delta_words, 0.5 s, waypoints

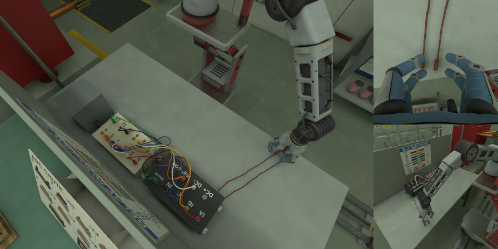R 408 776 264, 0 100 0, -65 0 76, 40, tips 18 -28 146, 18 28 147, -18 28 147, -18 -28 147. Base. Camera 830, 1 89 45, 100 -1 0

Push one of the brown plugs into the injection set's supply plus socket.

R right 1 down 6 near 1 tipaway 0 open 1t500500500i500500500m500500500r500500500
